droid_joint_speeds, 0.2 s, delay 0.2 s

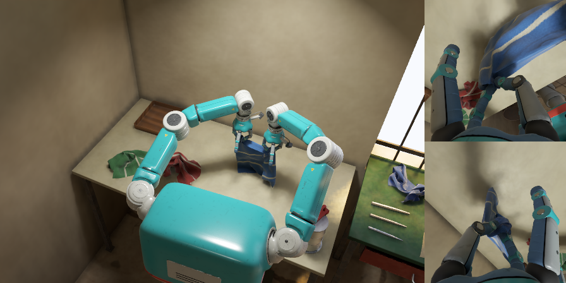R joints 127 39 -111 77 -48 78 131, 515 -106 235, 0 -1 -100, -16 99 -1, 0, tips 0 -1 122, 75 0 122, 0 11 121, -75 0 122. L joints 108 26 -72 59 -78 99 -34, 539 38 233, 0 -1 -100, -2 -100 1, 0, tips 0 7 121, 76 0 122, 0 -4 119, -75 0 122. Torso joints 333. Base. Camera -667 -269 1460, 66 24 -71, 35 -94 0

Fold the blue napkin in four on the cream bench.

[0.02, 0.07, -0.05, 0.47, -0.09, -0.29, 0.29, 1.00, 0.000, 0.000, 0.000, 0.000, 0.000, 0.000, 0.000, 0.000, 0.000, 0.000, 0.000, 0.000, -0.15, 0.19, -0.01, 0.60, -0.02, -0.14, 0.36, 1.00, 0.000, 0.000, 0.000, 0.000, 0.000, 0.000, 0.000, 0.000, 0.000, 0.000, 0.000, 0.000, 0.000, 0.000, 0.000, 0.00]
